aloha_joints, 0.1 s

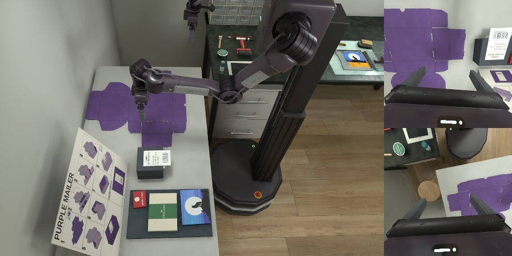R joints 113 58 -125 118 -70 3 147, 410 -263 277, 0 0 -100, 0 100 0, 110. L joints 31 -5 6 70 -37 -103 34, 589 176 192, 0 0 -100, 0 100 0, 110. Torso joints 919. Base. Camera 394 1023 1157, -1 -61 -79, -100 -5 5
[0.538, -0.094, 0.110, 1.227, -0.650, -1.799, 0.591, 1.00, 1.967, 1.016, -2.190, 2.061, -1.230, 0.052, 2.561, 1.00, 0.919, 0.000, 0.000, 0.000]

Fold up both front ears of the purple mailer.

[0.487, -0.049, 0.069, 1.277, -0.637, -1.742, 0.640, 1.00, 1.967, 1.016, -2.189, 2.063, -1.231, 0.051, 2.563, 1.00, 0.919, 0.000, 0.000, 0.000]
